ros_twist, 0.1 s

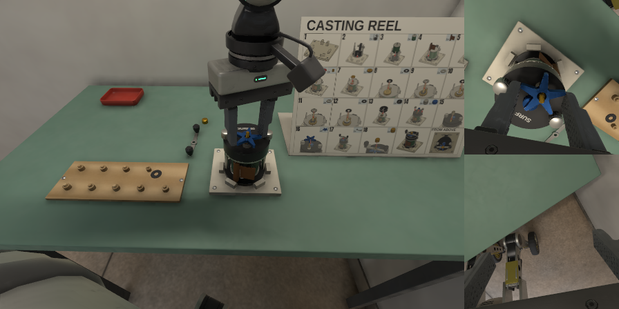R 400 -357 1075, 0 0 -100, 0 -100 0, 110. L 372 103 988, 0 0 -100, -69 72 0, 47. Base. Head 22 45. Camera 115 30 1203, 65 26 -71, 37 -93 0

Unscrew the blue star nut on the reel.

right_twist: {linear: {x: 0.000, y: 0.000, z: 0.000}, angular: {x: 0.00, y: 0.00, z: 0.00}}
right_gripper: {position: 0.110}
left_twist: {linear: {x: 0.000, y: 0.000, z: 0.000}, angular: {x: 0.00, y: 0.01, z: 2.17}}
left_gripper: {position: 0.038}
cmd_vel: {linear: {x: 0.000, y: 0.000}, angular: {z: 0.00}}
head: {pan: 0.00, tilt: 0.00}
